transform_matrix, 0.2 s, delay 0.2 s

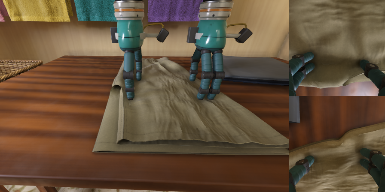R 521 -84 799, 0 0 -100, -99 -11 0, 90, tips 0 -54 146, 12 53 147, -12 53 147. L 500 87 799, 1 0 -100, -99 -10 -1, 89, tips 0 54 146, 12 -53 146, -12 -52 147. Base. Head 8 30. Camera 186 13 946, 86 12 -50, 14 -99 0
right matrix: 0.111 -0.994 -0.002 0.521 -0.994 -0.111 -0.004 -0.084 0.004 0.003 -1.000 0.799; gripper: 0.090; thumb: 0.000 -0.054 0.146; index: 0.012 0.053 0.147; middle: -0.012 0.053 0.147
left matrix: 0.102 -0.995 0.010 0.500 -0.995 -0.102 -0.004 0.087 0.005 -0.009 -1.000 0.799; gripper: 0.089; thumb: 0.000 0.054 0.146; index: 0.012 -0.053 0.146; middle: -0.012 -0.052 0.147
base: 0.000 0.000 0.000
head: 0.140 0.524

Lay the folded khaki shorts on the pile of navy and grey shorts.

right matrix: 0.110 -0.994 -0.002 0.520 -0.994 -0.110 -0.005 -0.084 0.005 0.003 -1.000 0.795; gripper: 0.080; thumb: 0.000 -0.048 0.145; index: 0.012 0.048 0.146; middle: -0.012 0.048 0.147
left matrix: 0.101 -0.995 0.005 0.499 -0.995 -0.101 -0.003 0.087 0.004 -0.005 -1.000 0.795; gripper: 0.081; thumb: 0.000 0.049 0.145; index: 0.012 -0.048 0.146; middle: -0.012 -0.048 0.147
head: 0.138 0.523
